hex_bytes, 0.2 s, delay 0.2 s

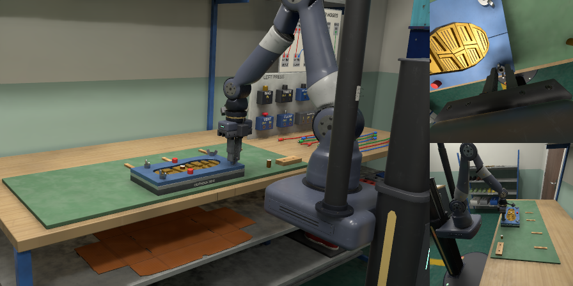R 77 379 1351, 0 100 0, 75 0 66, 18. Base. Camera 457, 1 24 97, 100 -4 0

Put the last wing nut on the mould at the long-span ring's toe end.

8008008007FF802C05EB0800800800
